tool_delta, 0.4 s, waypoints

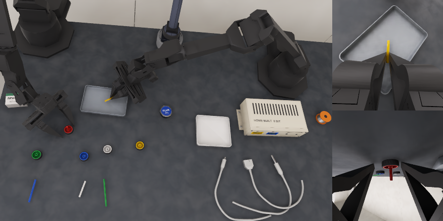R -205 829 297, 62 64 -45, 59 0 81, 49. L -66 825 422, -54 81 -22, -53 -13 84, 3. Camera 844, 13 90 42, 99 -14 0

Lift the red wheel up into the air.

R499495501501500500482 L499500501500500500515
